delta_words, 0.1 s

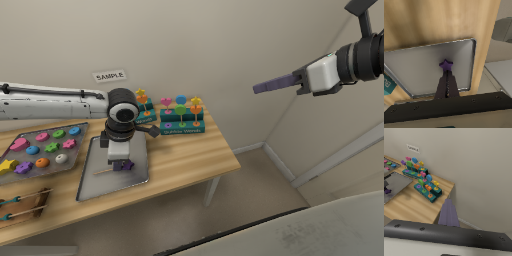R 194 207 342, -45 65 62, 81 0 59, 0. L -255 423 206, -39 91 -12, 30 0 -95, 3. Base. Camera 445, 0 74 67, 100 0 0

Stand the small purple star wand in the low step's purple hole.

R right 0 open 1 L up 4 tipaway 0 close 3 B500500500
